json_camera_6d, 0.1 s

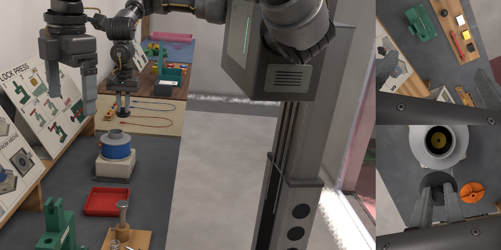R -239 -60 1268, -7 92 39, -100 -8 1, 17. L -215 -48 634, -7 92 39, 73 31 -60, 110. Base. Camera 685, 7 -92 -39
{"right": {"position": [-0.239, -0.060, 1.268], "rotation": [-0.036, 0.386, -0.922, -0.997, -0.080, 0.005], "gripper": 0.017}, "left": {"position": [-0.215, -0.048, 0.634], "rotation": [0.675, -0.245, 0.696, 0.734, 0.309, -0.604], "gripper": 0.110}, "base": [0.000, 0.000, 0.000]}

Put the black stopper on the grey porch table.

{"right": {"position": [-0.223, -0.078, 1.321], "rotation": [-0.037, 0.387, -0.921, -0.997, -0.076, 0.008], "gripper": 0.013}, "left": {"position": [-0.215, -0.048, 0.634], "rotation": [0.675, -0.244, 0.696, 0.734, 0.308, -0.605], "gripper": 0.110}, "base": [0.000, 0.000, 0.000]}
